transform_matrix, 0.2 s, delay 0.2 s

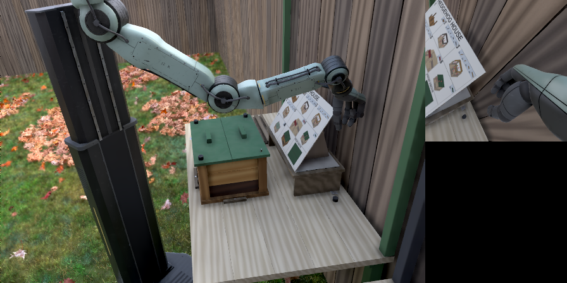R 607 529 341, -1 -1 -100, 24 97 -1, 31, tips 19 31 149, 31 81 150, 9 82 150, -13 49 79. Base. Camera 944 -545 897, -59 64 -49, 77 63 -9
matrix: -0.971 0.238 -0.008 0.607 0.238 0.971 -0.010 0.529 0.005 -0.012 -1.000 0.341; gripper: 0.031; thumb: 0.019 0.031 0.149; index: 0.031 0.081 0.150; middle: 0.009 0.082 0.150; ring: -0.013 0.049 0.079
base: 0.000 0.000 0.000

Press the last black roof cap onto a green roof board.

matrix: -0.969 0.246 0.000 0.622 0.246 0.969 -0.003 0.530 -0.001 -0.003 -1.000 0.314; index: 0.030 0.082 0.150; middle: 0.008 0.082 0.150; ring: -0.013 0.048 0.079
